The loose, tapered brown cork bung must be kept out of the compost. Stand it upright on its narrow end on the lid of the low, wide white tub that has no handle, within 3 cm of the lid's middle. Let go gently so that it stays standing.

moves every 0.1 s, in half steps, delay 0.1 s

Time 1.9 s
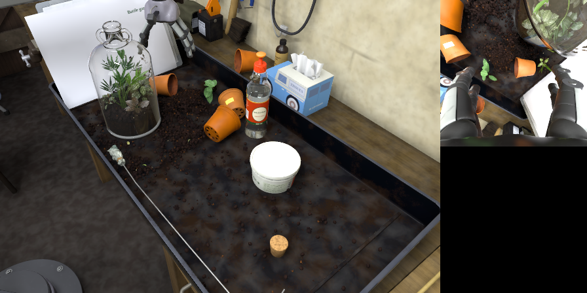C543 R461624488500600500401500517126t518426647i518574647m482574647r482426647e439562476

hold
R518500495500502500500t500506500i500494500m500494500r500506500
R542500488500506500500t500512500i500489500m500489500r500511500
R571500478500510500500t500511500i500489500m500489500r500511500
R592500468500512500500t500509499i500489499m500489499r500510499
R592500447500514500500t500506500i500489500m500489500r500511500
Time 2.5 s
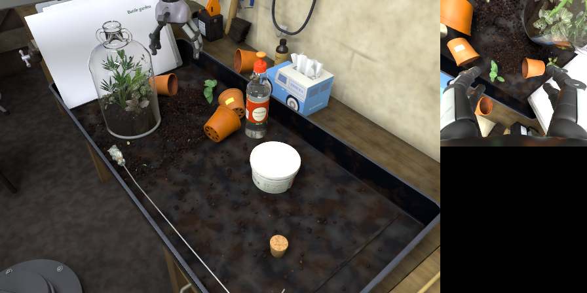C543 R471624485500600500402500522109t518438647i518562647m482562647r482438647e446562474

R575500423500514500500t500505500i500489500m500489500r500511500
R545500402500514500500t500505500i500488500m500488500r500512500
R521500391500514500500t500507500i500489500m500489500r500511500
R504500389498514499500t500508500i500489500m500489500r500511500
R495500387498516499500t500508500i500488500m500488500r500512500
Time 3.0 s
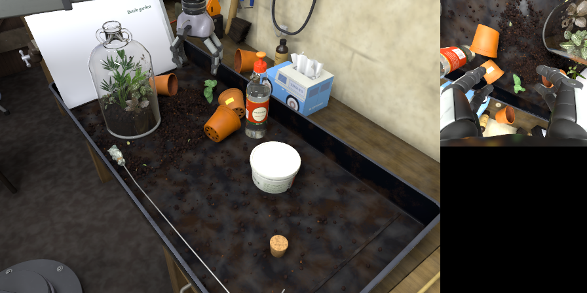C543 R485624463499600500406499534083t518447647i518546647m482546647r482454647e462562457

R495500387498516499500t500509500i500489500m500489500r500512500
R502500387500514500500t500509500i500495500m500495500r500505500
R513500385500514500500t500509500i500496500m500496500r500505500
R521500388500514500500t500510500r500502500
R530500389498514499500t500504499i500490498m500490498r500510498
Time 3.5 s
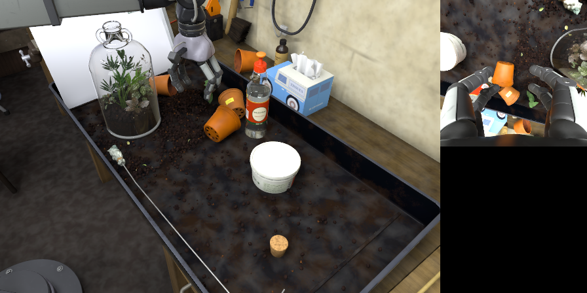C543 R486624434500600501411499546058t518461647i518535647m482535647r482465647e461562431

R537500392498514499500t500516496i500473492m500473492r500527492
R543500394498516499500t500501500i500498500m500498500r500501500
R546500398499516502500t500500501i500508502m500508502r500492502
R550500396499514502500
R553500401500514500500i500508501m500508501
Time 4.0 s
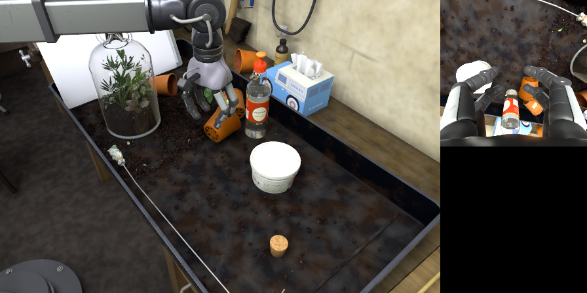C543 R497624407499600500418499558045t518468646i518528646m482528646r482472646e470562407

R556500400498514499500
R556500400498514499500
R557500403498514499500
R557500403500516500500
R559500403500516500500
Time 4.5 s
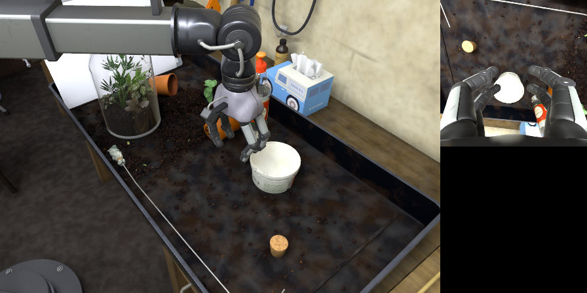C543 R511624381500600500426500568050t518467647i518533647m482533647r482467647e485562385

R558500404500514500500
R557500406498514499500
R554500411498512499500
R545500427498510499500
R534500443500508500500
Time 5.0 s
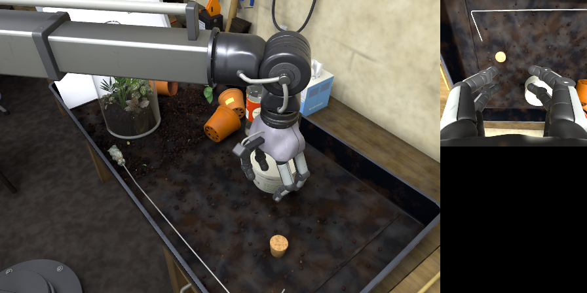C543 R526624357500600500435500576050t518467647i518533647m482533647r482467647e500562363

R522500464500506500500
R509500484
hold
hold
hold
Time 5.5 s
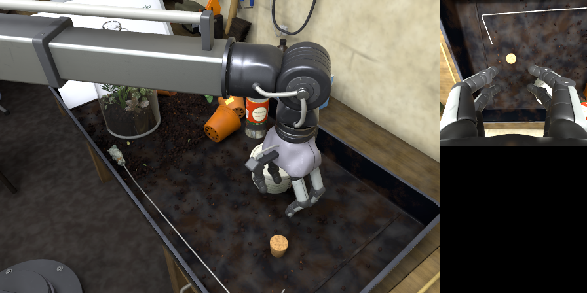C543 R530624351500600500438500578050t518467647i518533647m482533647r482467647e505562356

R500504500
R500516500e502516501
R500530500e502530501
R500546500e502540501
R500556500e502546501
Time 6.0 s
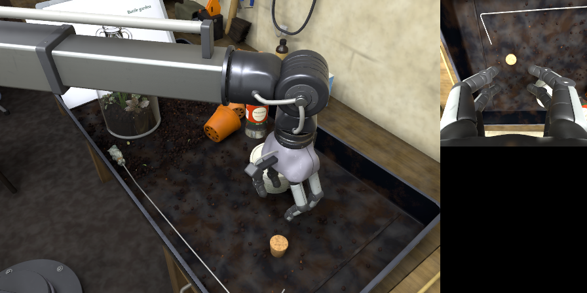C543 R530628351500600500438500578050t518467647i518533647m482533647r482467647e505565356

R500560500e502548501
R500560500e502546501
R500560500e502546501
R500560500e502546501
R500560500e502546501
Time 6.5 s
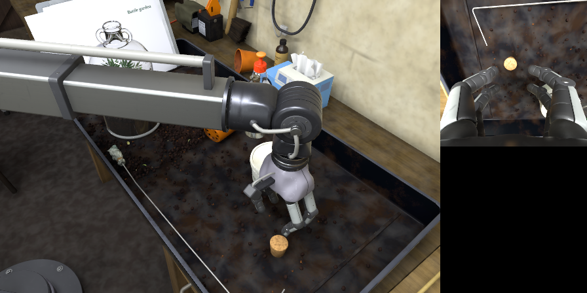C543 R530641351500600500438500578050t518467647i518533647m482533647r482467647e505578356

R500558500e502546501
R500556500e502546501
R500548500e502546501
R500532500e502532501
hold
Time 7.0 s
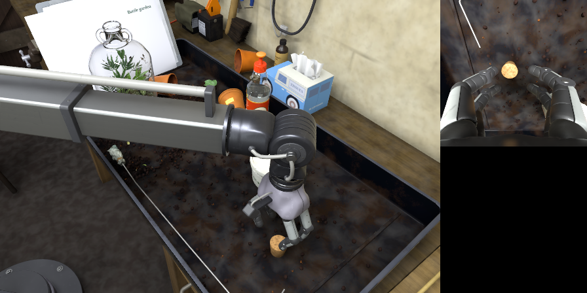C543 R530653351500600500438500578050t518467647i518533647m482533647r482467647e505590356

hold
hold
hold
R507500493
R513500487
R512500489
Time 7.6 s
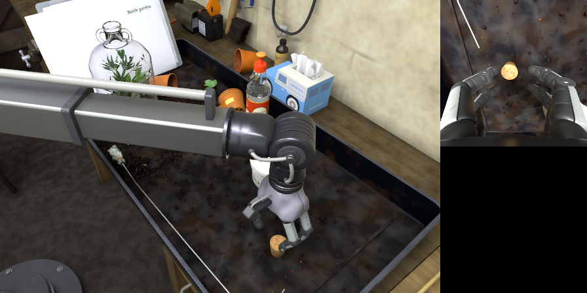C543 R530653350500600500438500578050t518467647i518533647m482533647r482467647e506592355

hold
hold
hold
R500510500e499510502
R500526500e499526502
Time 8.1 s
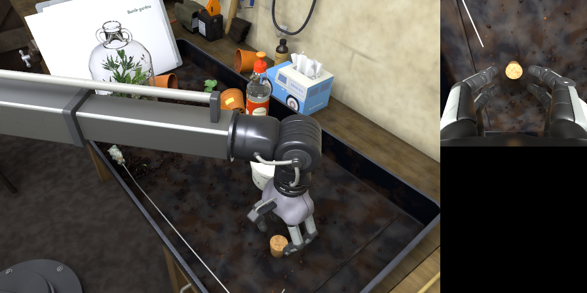C543 R532653349500600500438500578050t518467647i518533647m482533647r482467647e507592354

R500544500e499540502
R500552500e500546500
R500548500e500546500
R500538500e500538500
R500520500e502520501
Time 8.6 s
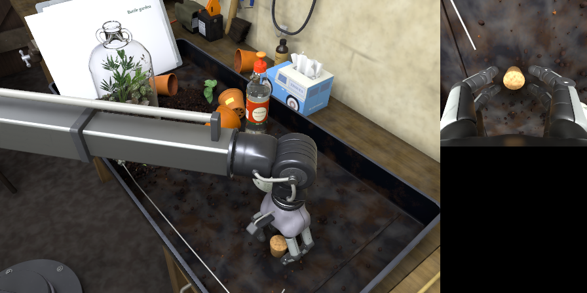C543 R532664349500600500438500578050t518467647i518533647m482533647r482467647e507601354

hold
hold
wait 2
Rt500505500i500495500m500495500r500505500
hold
Rt500505500i500495500m500495500r500505500
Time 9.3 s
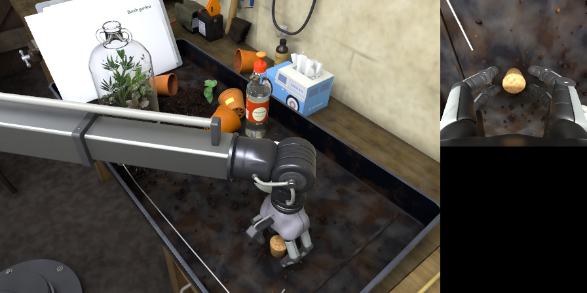C543 R532665349500600500438500578049t518468647i518532647m482532647r482468647e507604354

Rt500505500i500495500m500495500r500505500
Rt500505500i500495500m500495500r500505500
Rt500505500i500495500m500495500r500505500
Rt500505500i500495500m500495500r500505500
Rt500505500i500495500m500495500r500506500
